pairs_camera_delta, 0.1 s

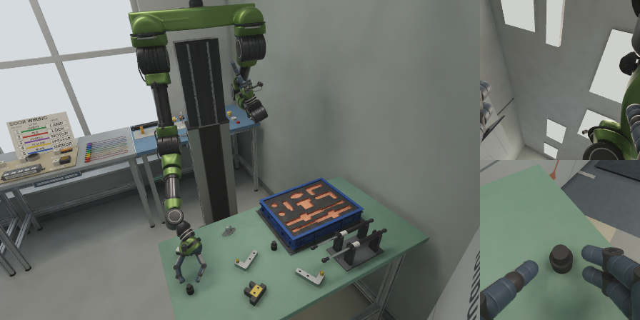R -191 453 987, 3 95 -30, -100 5 5, 42, tips 0 -30 146, 12 29 147, -12 29 147. L -1 -386 1148, -29 -47 -84, -41 -73 55, 126, tips 0 75 145, 12 -74 147, -12 -74 147. Base. Camera 930, -7 -86 -51

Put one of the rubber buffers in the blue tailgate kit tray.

R: position x=+0 y=+15 z=-5 rotation rx=+0.4 ry=+0.1 rz=-0.2 grip=-17 thumb thumb_x=+0 thumb_y=+12 thumb_z=+0 index index_x=+0 index_y=-12 index_z=+0 middle middle_x=+0 middle_y=-12 middle_z=+0 | L: position x=+0 y=+0 z=+0
